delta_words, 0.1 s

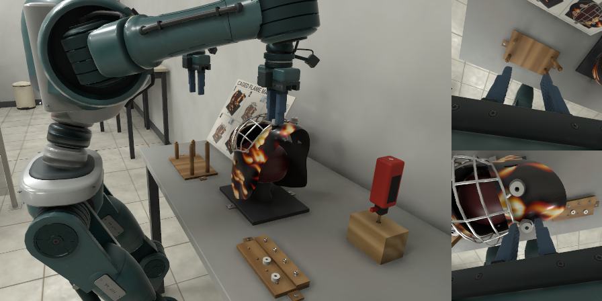R 124 211 796, 1 100 0, 42 -1 -91, 26. L -98 218 1177, 1 100 0, 59 0 -81, 46. Base. Camera 489, 1 35 94, 100 -2 0

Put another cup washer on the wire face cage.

R right 1 up 3 open 5 L right 0 B500500500
